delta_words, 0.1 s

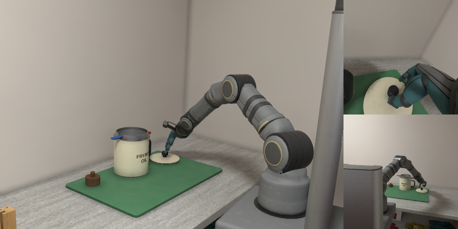R -1 499 1526, -42 90 9, 3 -8 100, 28, tips 13 11 105, 13 67 105, 5 37 62. Base. Camera 560, 1 23 97, 100 -4 0

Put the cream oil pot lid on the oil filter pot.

R left 4 down 16 tipaway 0 close 7t500504500i500496500m500500500 B500500500
